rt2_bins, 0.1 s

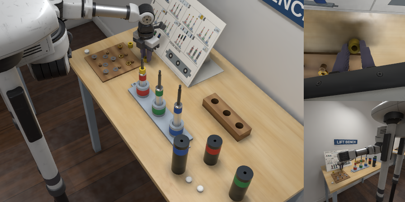R 700 208 24, 0 0 -100, 24 -97 0, 22. Base. Camera 67 -784 1074, 37 55 -75, 83 -55 0

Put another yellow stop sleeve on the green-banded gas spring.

0 122 125 139 128 128 128 255 128 128 128
